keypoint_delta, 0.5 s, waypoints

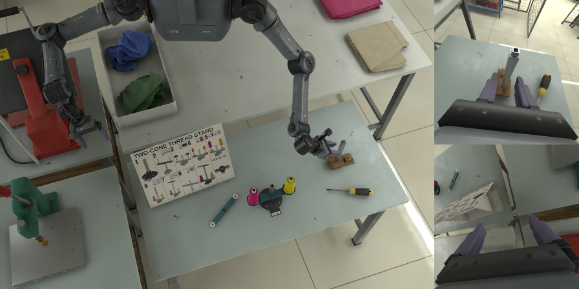R -575 1556 936, 27 94 -19, -95 23 -21, 94. L 452 1747 980, 75 62 23, 29 0 -96, 38. Base. Camera 1899, -4 86 50, 100 4 0

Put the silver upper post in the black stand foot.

R500500500 L527529507499502502499500502
